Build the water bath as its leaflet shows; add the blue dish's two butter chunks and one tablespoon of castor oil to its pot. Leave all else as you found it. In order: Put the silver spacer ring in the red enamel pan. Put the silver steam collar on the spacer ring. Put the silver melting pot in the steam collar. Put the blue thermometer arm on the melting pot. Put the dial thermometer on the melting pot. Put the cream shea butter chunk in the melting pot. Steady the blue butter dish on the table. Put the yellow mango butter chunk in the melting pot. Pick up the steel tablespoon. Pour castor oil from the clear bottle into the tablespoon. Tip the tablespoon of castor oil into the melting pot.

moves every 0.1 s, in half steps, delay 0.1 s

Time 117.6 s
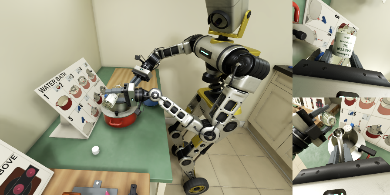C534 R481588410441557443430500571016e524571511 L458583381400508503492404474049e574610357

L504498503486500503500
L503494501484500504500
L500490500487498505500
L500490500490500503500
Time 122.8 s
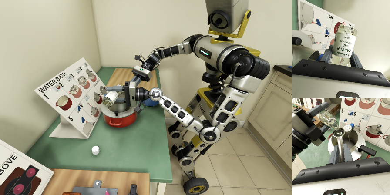C534 R481588410441557443430500571016e524571511 L459580381400503501497401489049e574610355

hold
hold
hold
hold
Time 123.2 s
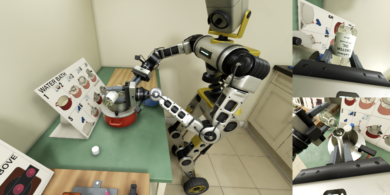C534 R481588410441557443430500571016e524571511 L459580381400503501497401489049e574610355

hold
hold
hold
hold
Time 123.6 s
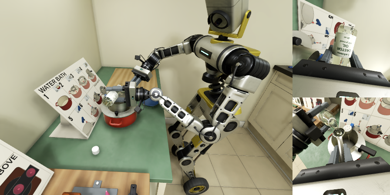C534 R481588410441557443430500571016e524571511 L459580381400503501497401489049e574610355

hold
hold
hold
hold
